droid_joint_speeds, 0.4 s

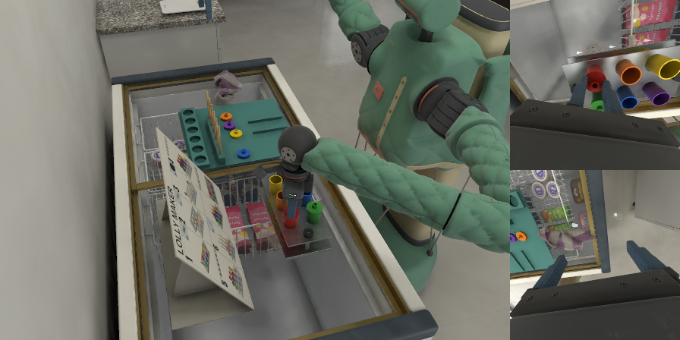R joints -11 117 24 103 119 -94 23, 632 -555 273, 0 0 -100, 0 -100 0, 110. L joints 116 67 -105 119 -77 93 -155, 641 355 104, 0 0 -100, -44 -90 0, 28. Torso joints 474. Base. Camera 967 1026 906, -24 -70 -67, -95 32 0

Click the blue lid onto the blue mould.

[0.00, 0.00, 0.00, 0.00, 0.00, 0.00, 0.00, 0.00, 0.11, -0.10, 0.04, -0.04, 0.13, 0.07, 0.07, 0.74, 0.001, 0.000, 0.000, 0.000]
